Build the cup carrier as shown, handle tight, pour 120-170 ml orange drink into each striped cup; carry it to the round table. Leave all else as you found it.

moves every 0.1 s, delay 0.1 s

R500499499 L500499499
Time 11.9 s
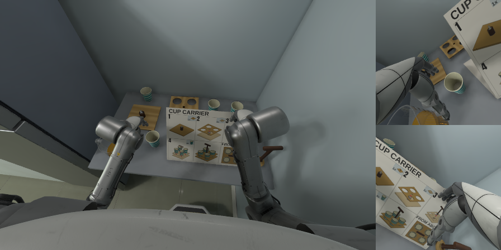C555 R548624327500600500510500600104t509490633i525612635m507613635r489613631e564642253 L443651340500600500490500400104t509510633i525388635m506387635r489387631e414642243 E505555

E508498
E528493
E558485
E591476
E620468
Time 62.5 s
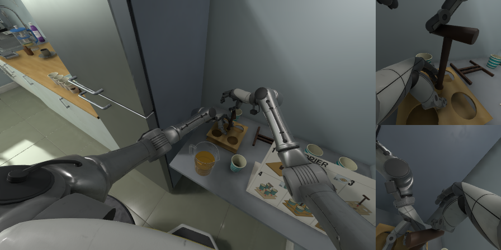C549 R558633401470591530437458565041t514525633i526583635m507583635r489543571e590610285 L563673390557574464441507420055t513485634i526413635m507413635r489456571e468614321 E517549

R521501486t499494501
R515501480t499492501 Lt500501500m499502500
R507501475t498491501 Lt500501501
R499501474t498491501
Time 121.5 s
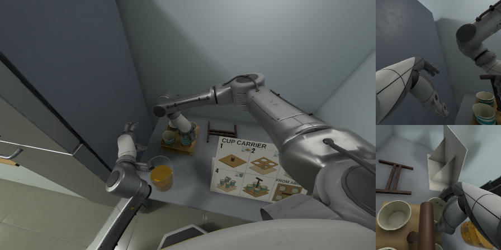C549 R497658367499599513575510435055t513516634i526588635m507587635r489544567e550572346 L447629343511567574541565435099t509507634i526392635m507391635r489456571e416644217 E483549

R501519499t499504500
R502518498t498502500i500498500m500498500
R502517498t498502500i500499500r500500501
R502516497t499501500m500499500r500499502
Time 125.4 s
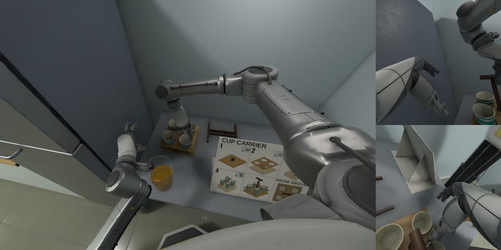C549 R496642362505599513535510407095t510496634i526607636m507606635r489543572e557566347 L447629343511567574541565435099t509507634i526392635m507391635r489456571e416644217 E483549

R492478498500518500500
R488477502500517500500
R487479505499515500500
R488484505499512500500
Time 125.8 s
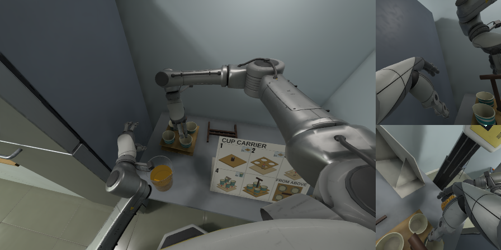C549 R492631363509599511508510401095t510496634i526607636m507606635r489543572e558560348 L447628343511567574541565435099t509507634i526392635m507391635r489456571e416644217 E483549

R492490503500507501500
hold
hold
hold
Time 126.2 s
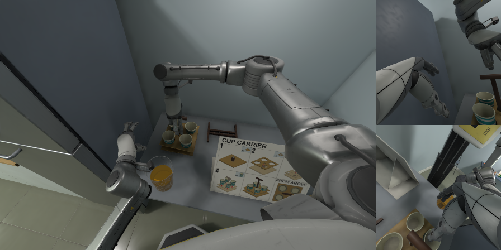C549 R490629364509599510501510400095t510496634i526607636m507606635r489543572e557559348 L447628343511567574541565435099t509507634i526392635m507391635r489456571e416644217 E483549

hold
hold
R500497499e497497500 L500497499e500497502
R500491499e497491500 L500490499e500490502
R501482499e497484500 L500482499e500482502
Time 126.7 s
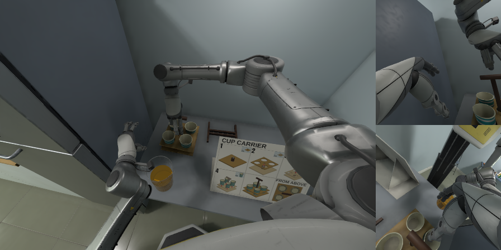C549 R490629364508599510501510400095t510496634i526607636m507606635r489543572e557559348 L447628343511567574541565435099t509507634i526392635m507391635r489456571e416645216 E483549

R501476498e497479500 L501476498e499478503
R501474498e497477500 L501474498e499478504
R500476498e497479500 L500476499e499479503
R500481499e496482500 L500481500e500479501
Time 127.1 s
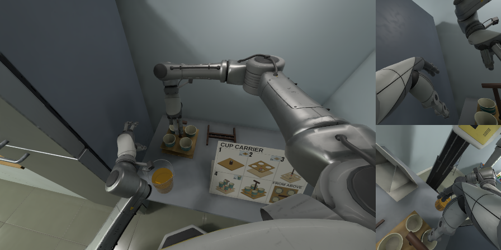C549 R490628363508599510502510400095t510496634i526607636m507606635r489543572e558559348 L447627343511567574541565435099t509507634i526392635m507391635r489456571e416645217 E483549

R500489499e496489500 L500490499e500485500
hold
hold
R500499499
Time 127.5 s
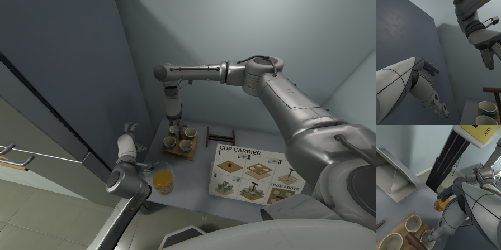C549 R490629363508599510502510400095t510496634i526607636m507606635r489543572e557559348 L447629343511567574541564435099t509507634i526392635m507391635r489456571e416644216 E483549

hold
hold
B499494501
B497481503
B495466505
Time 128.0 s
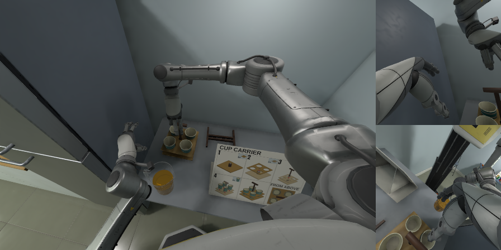C549 R490629363509599510502510400095t510496634i526607636m507606635r489543572e558559348 L447629343511567574541564435099t509507634i526392635m507391635r489456571e417644216 E483549

B493454506
B491448507
L504498500 B491448507
B493454506
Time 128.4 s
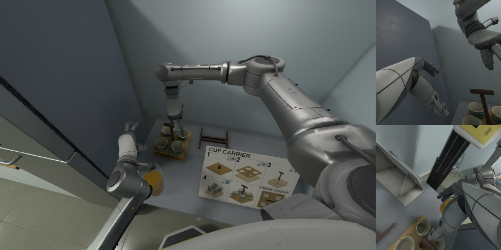C549 R491629364508599510502510400095t510496634i526607636m507606635r489543572e558559348 L448629343511567574541565435099t509507634i526392635m507391635r489456571e416644217 E483549

B495467505
B497482503
hold
hold
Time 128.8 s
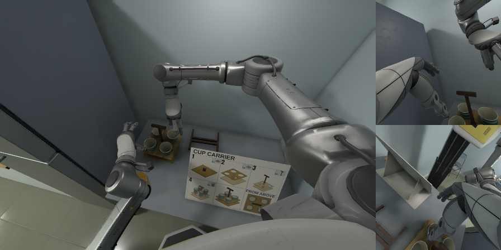C550 R488629363508599510501510400095t510496634i526607636m507606635r489543572e554559348 L445628343510567574541565435099t509507634i526392635m507391635r489456571e413644216 E483549

hold
hold
R505499500500500500500
hold
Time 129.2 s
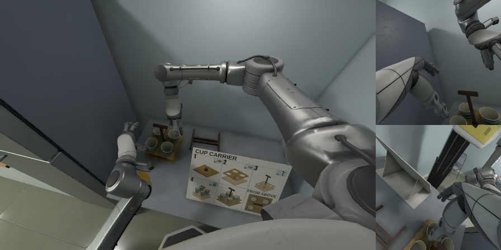C549 R490629363509599510502510401095t510496634i526607636m507606635r489543572e558559348 L447629343511567574541564435099t509507634i526392635m507391635r489456571e417644217 E483549

hold
hold
R499499498
hold
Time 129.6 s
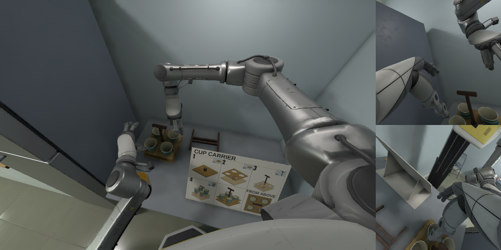C549 R490629364509599510502510400095t510496634i526607636m507606635r489543572e557559348 L447629343511567574541565435099t509507634i526392635m507391635r489456571e416644216 E483549

hold
Rt500498500i499502500m500502500r500499508
Rt499496500i499504500m499504501r499505533
R500499499t499495499i499505499m499505500r498538556
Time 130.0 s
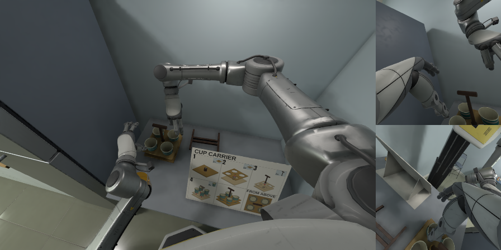C549 R490629364509599510502510400096t510495634i526607636m507607635r489543573e557559348 L447629343511567574541565435099t509507634i526392635m507391635r489456571e416644216 E483549

Rm499505500r498567550
Rr501564526
Rr502533504
Rr501513498
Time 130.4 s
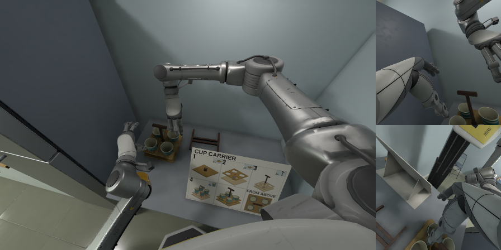C549 R490629364509599510502510400104t509490633i525608636m506613635r487600633e557559348 L447629343511567574541565435099t509507634i526392635m507391635r489456571e416644216 E483549

Rt500502501i500504499m500499500r500502499
R494502502500504501500t501507501i500501499m500496500r500498499
R486507506499508502500t502510501i500497499m500492500r500492500
R479511510498512503500t502512500i500492500m500490500r500490500
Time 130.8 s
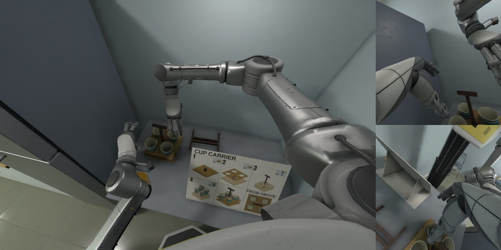C549 R489630364508599510499510400102t509492634i525609636m506612635r489610631e556559348 L447628343511567574541565435099t509507634i526392635m507391635r489456571e416644217 E483549

R475512513498514503500t502510500i500491500m500489500r500489500
R474513513498515503500t502510500i500490500m500489500r500489500
R474513512499516504500t502510500i500489500m500489500r500489500
R474513512499516504500t502510500i500490500m500489500r500489500
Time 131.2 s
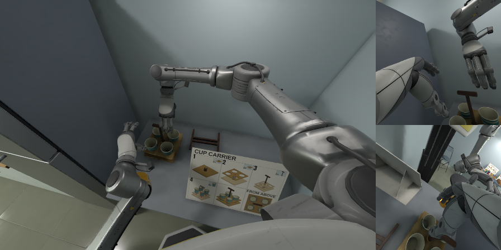C549 R479635369506600504480505402076t511506634i524599636m506599635r489597631e548564347 L447629343511567574541565435099t509507634i526392635m507391635r489456571e416644216 E483549

R474512513499516504500t502510500i500490500m500489500r500489500
R477511511499514504500t501508500i500489500m500489500r500495500
R482509509499511503500t500502500i500499500m500499500r500498500
R489506505500507502500t500498500i500499500m501500500
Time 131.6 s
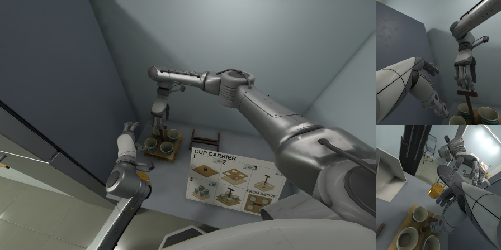C549 R468641375502600500458501409051t513518634i524585636m506585635r489584631e538569345 L447629343511567574541565435099t509507634i526392635m507391635r489456571e416644216 E483549

Rt500499500i500498500m500498500r500497500
R500499499i500498500m500499500
Rt500506499i500496499m500498499
Rt500502500i500497500m500498500
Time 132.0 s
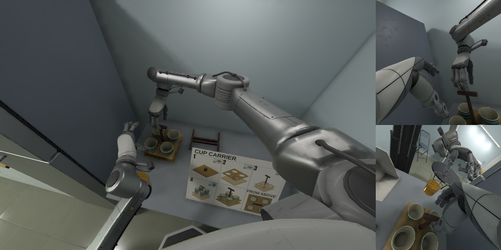C549 R465643377500600500452500412049t513518634i524583636m506583635r489582631e536571345 L447629343511567574541565435099t509507634i526392635m507391635r489456571e416644216 E483549

R501506499501498501500t501504500i500495500m500495500r500496500
R501516500501496501500t500503500i500496500e485506495
R501522500t501504500m500496500e481509493
R501521500t500501500i500498500m500499500e482510493
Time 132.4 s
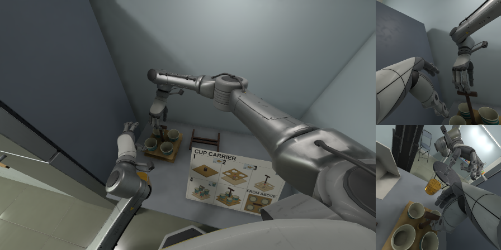C549 R465646377499600500455500411041t514522634i524578636m506579635r489579631e533572344 L447629343511567574541565435099t509507634i526392635m507391635r489456571e416644216 E483549

R501519498500499500500t500510498i500494499m500497499
R501518498t500500501i500499500m500499500
R501512498t500504500i500498500m500498500
Rt499497501i500503501m500500501
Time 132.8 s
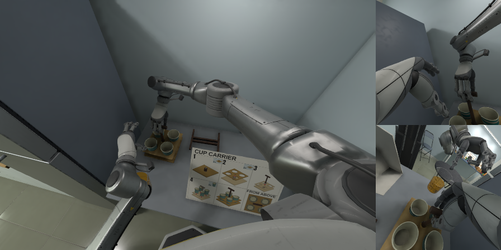C549 R465655377499600500456500410031t515528633i524574635m506576635r489578631e528576341 L447629343511567574541565435099t509507634i526392635m507391635r489456571e416644216 E483549

R501499498
R502499498
hold
Rt500499500
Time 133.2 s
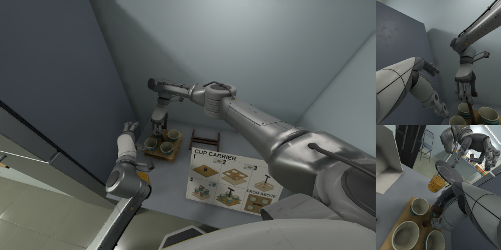C549 R465657377499600500456500410035t514526634i524576636m506576636r489578631e527577341 L447629343511567574541565435099t509507634i526392635m507391635r489456571e416644216 E483549

hold
R502498498
hold
R502498498
hold
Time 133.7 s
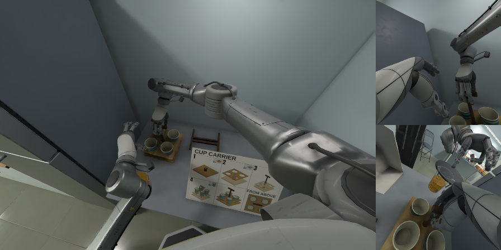C549 R465657377499600500456500410035t514525634i524576636m506576636r489578631e527577341 L447629343511567574541565435099t509507634i526392635m507391635r489456571e416644216 E483549

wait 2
L503500499500501500500
L508503498499504499500
L513507497498508498500e496499498
L519509495498512497500e495499496
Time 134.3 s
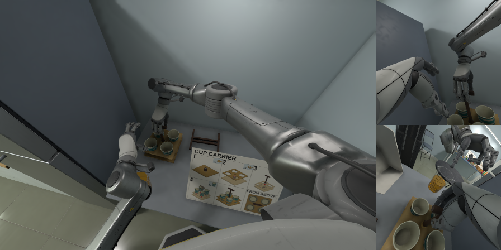C549 R465657377499600500456500410035t514525634i524576636m506576636r489578631e527577341 L449630343515567572539563433099t509507634i526392635m507391635r489456571e415644216 E483549

L525511492498516496500e492498495
L530511488498519495500e490497494
L534511483498522493500e488496492
L538509478499524490500e486495491
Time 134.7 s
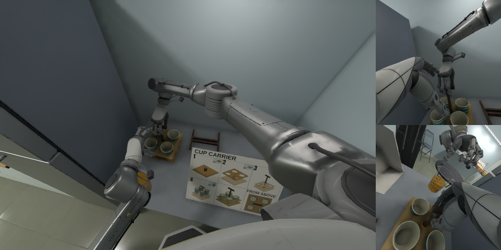C549 R465657377499600500456500410035t514525634i524576636m506576636r489578631e527577341 L463636338539568562522559422099t509507634i526392635m507391635r489456571e412643212 E483549

L539506473500525487500e485494490
L538502468502525484500e484493488
L534496464503523481500e482493488
L528490462504521478500e480492488
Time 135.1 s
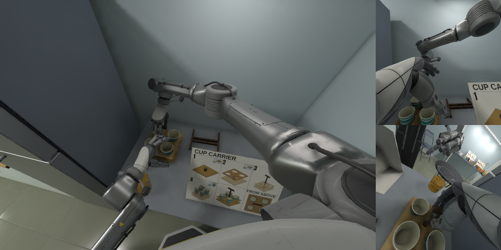C549 R465657377499600500456500410035t514525634i524576636m506576636r489578631e527577341 L479637326568557546508557418099t509507634i526392635m507391635r489456571e408642208 E483549

L520485462505517475500e480490487
L511481463505512472500e479488488
L501479467504507470500e477487490
L491478472503502470500e475487493
